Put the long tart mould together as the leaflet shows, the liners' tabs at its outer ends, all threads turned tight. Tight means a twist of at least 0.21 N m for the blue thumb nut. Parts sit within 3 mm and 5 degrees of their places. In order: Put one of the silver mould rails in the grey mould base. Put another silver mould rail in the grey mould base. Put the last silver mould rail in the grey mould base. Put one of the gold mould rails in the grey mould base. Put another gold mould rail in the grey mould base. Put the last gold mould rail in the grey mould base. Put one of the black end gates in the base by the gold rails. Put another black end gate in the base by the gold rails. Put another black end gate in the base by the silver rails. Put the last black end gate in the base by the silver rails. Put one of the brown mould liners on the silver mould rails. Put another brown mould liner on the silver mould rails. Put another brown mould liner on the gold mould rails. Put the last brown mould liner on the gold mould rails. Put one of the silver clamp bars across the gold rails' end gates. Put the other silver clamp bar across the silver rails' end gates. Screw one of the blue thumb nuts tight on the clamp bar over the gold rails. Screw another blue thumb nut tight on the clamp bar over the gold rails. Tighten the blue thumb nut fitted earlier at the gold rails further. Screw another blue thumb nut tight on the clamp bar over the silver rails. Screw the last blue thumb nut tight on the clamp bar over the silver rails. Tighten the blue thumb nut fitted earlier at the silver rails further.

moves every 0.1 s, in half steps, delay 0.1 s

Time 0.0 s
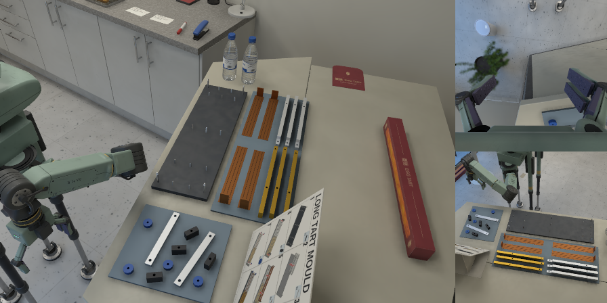C544 R393722372500600500545500589120e436704439

hold
R500494500
R500482500e500482500
R500464500e500464500
R500452500e500454500
R500450500e498452499
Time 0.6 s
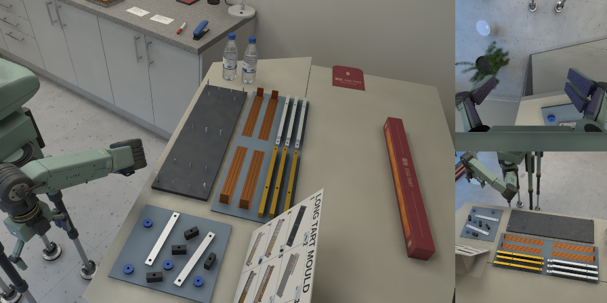C544 R393716372500600500545500589120e436700439

R500454500e498456499
R500460500e500460500
R500464500e502462501
R500476500e503470502
hold
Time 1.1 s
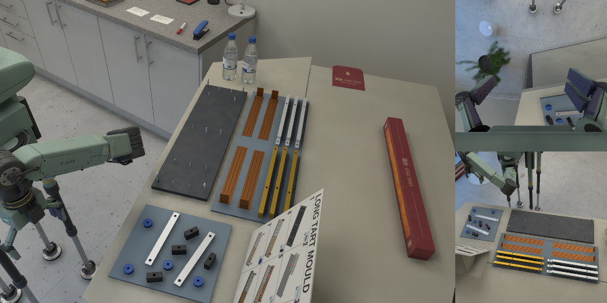C544 R393705372500600500545500589120e436688439

hold
R500500500
hold
hold
B501501501
B503504504
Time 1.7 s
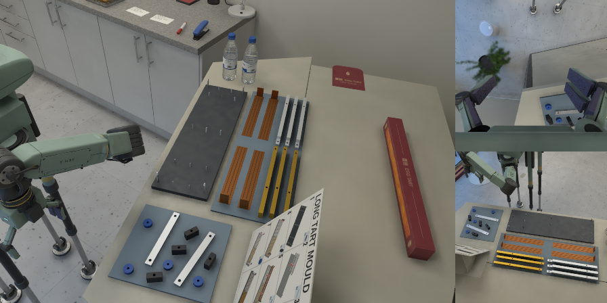C544 R393705372500600500545500589120e436686439

B508509509
B513516516
B517521521
B521526526
B525531531
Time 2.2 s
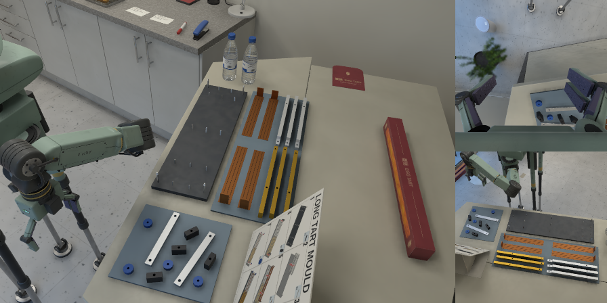C544 R404705379500600500541500591120e444686448

B528536535
B530539538
B531540540
B533542541
B534544543
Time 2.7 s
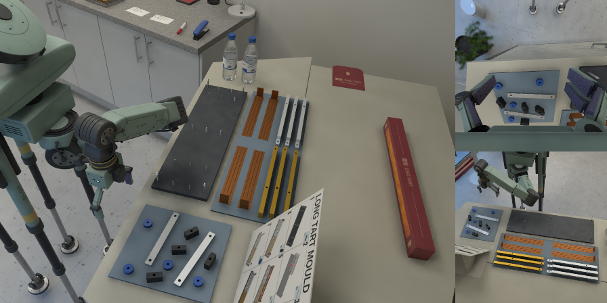C544 R436705405500600500529500596120e467686478

B535545544
B533543543
B532541540
B531540539
B529537536
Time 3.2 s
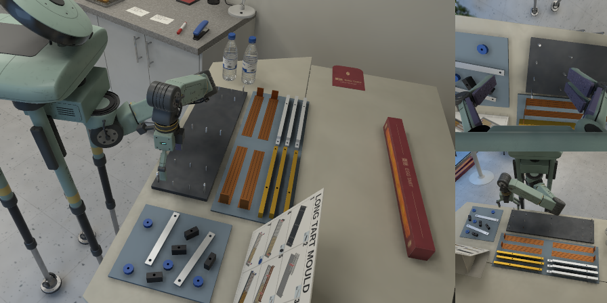C544 R469705440500600500513500599120e489686518

B526533533
B522528528
B519524524
B515518519
B511513513
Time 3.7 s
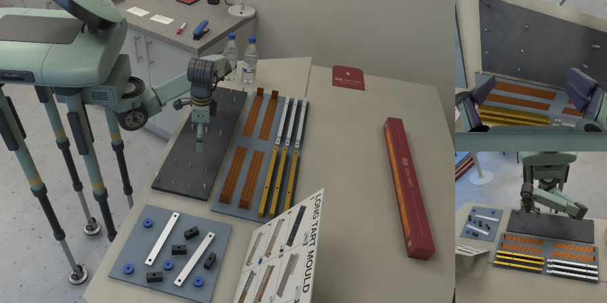C544 R490705470500600499502501600120e500686549

B506507507
hold
hold
hold
hold
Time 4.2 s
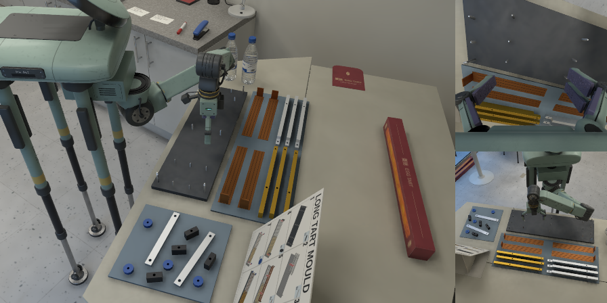C544 R494705476500600500499500600120e502686556

hold
hold
R515500513500492500460e484488520
R536500529500482500460e464474546
R560500547500470500460e439456565
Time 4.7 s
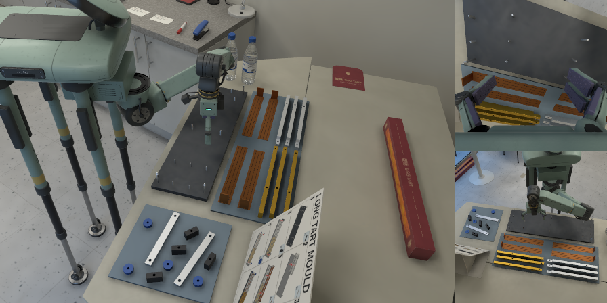C544 R495705477500600500497500600119e501685557

R578500560500462500460e426448566
R591500569500456500460e439468555
R598498573498454499460e461492539
R600500577499452497460
R600500577501452498460
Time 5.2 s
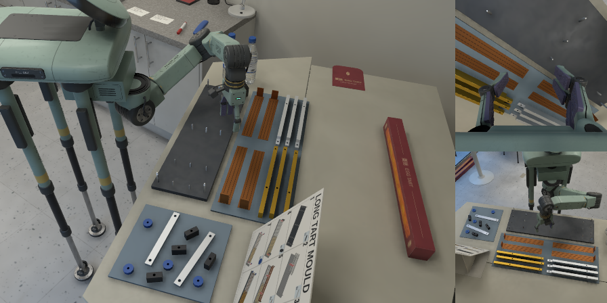C544 R516705494499600500463500593079e486677572

R602500578501450498460
R598502576501452498461
R602502578501450498500
R602500578501450498500
R601500575501450498500
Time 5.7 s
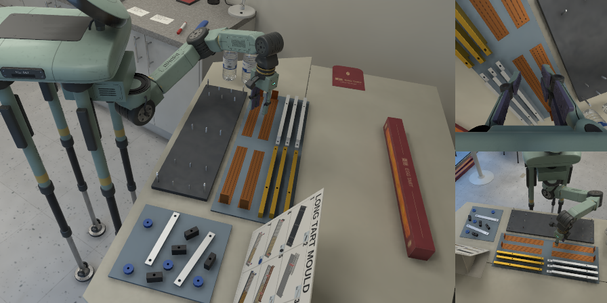C544 R543705514499600499426500568033e485678574

R598500573502452497500
R591502566502456497500
R574504555501464498500
R554510539501474498500
R535516523502484497500
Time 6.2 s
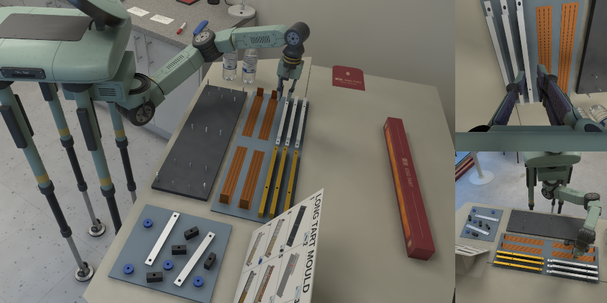C544 R567705533499600499405499532021e491677567

R518514510
R506506502501498498500
hold
hold
hold
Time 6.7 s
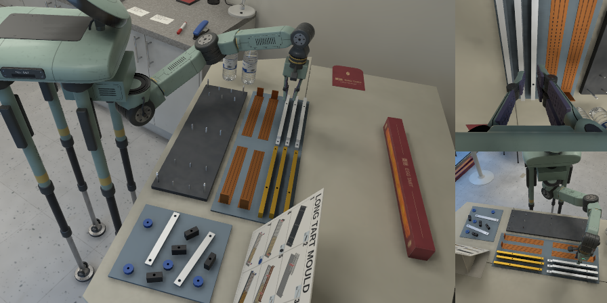C544 R571707536500600500403500525021e492678566

hold
R498516496
R494532491
R492544490
R491546489
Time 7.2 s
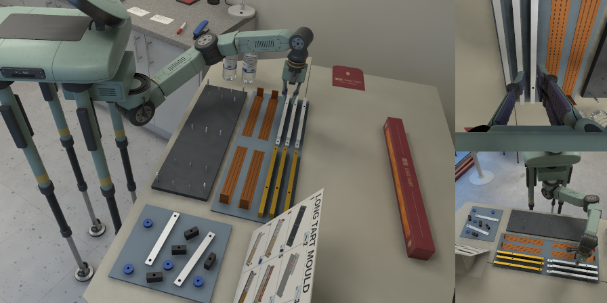C544 R571712535500600500403500525021e492680568

R492548487
R492548487
R494546491
R496542495
R498536499
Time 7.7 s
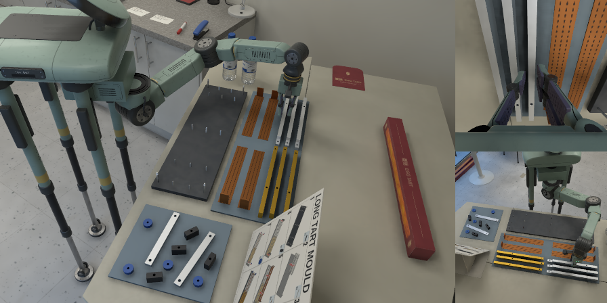C544 R569724532500600500403500525021e491686572

R500526500
R500514500
R500504500
hold
R500500500500500500478
hold
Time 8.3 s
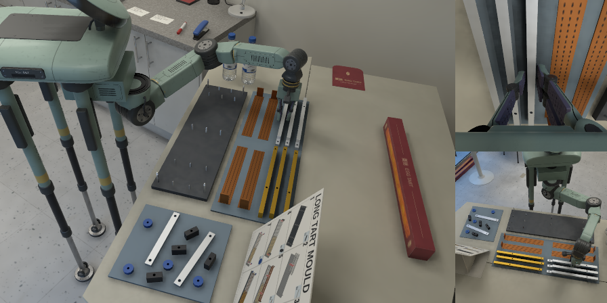C544 R569729532500600500403500525021e491689574

hold
hold
hold
hold
hold
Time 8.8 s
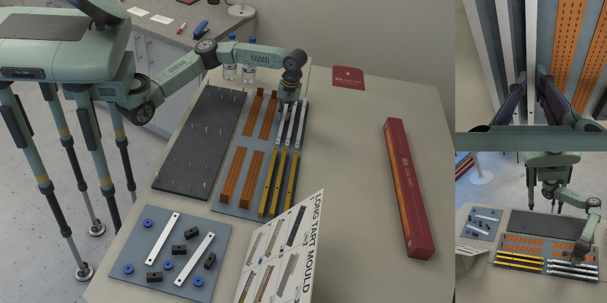C544 R568729532500600500403500525014e491689574

hold
hold
hold
R500480500
R500458500
